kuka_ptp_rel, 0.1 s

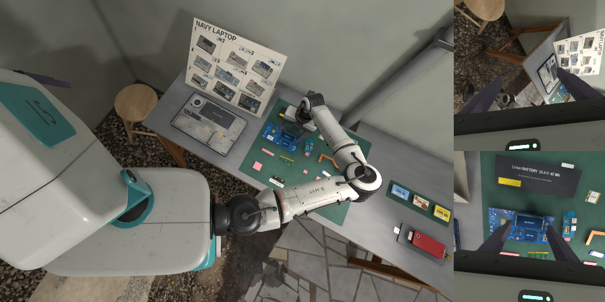R joints 99 80 -116 93 -89 73 43, 407 -502 48, 0 0 -100, -50 -87 0, 81. L joints 34 86 -20 98 123 -80 46, 445 368 262, 29 -60 -74, 47 -59 66, 128. Torso joints 388. Base. Camera 22 -188 940, 32 -3 -95, -2 -100 3

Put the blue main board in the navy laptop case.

R: PTP_REL {A1 -0.69, A2 -0.26, A3 -0.18, A4 -0.34, A5 -0.01, A6 -0.85, A7 -0.06}
L: PTP_REL {A1 0.03, A2 -0.05, A3 0.01, A4 -0.01, A5 -0.05, A6 -0.03, A7 0.04}
